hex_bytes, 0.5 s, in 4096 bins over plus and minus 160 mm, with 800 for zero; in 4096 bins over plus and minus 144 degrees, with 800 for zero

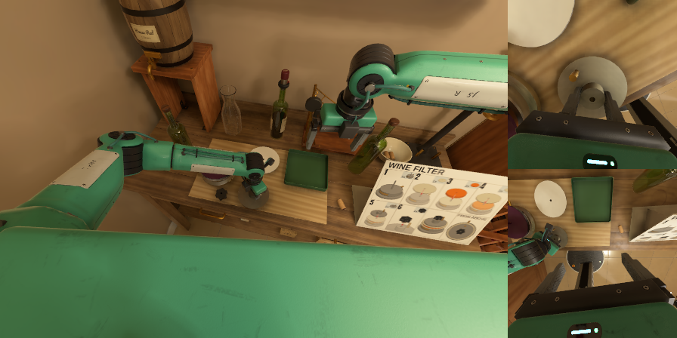R 210 415 333, 0 100 0, 100 0 -5, 110. L -2 756 350, 0 100 0, 55 0 -84, 44. Base. Head 3 58. Camera 801, 0 85 53, 100 0 0

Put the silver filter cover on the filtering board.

8008008008008008000007FF8068828068018006EB800800800800800
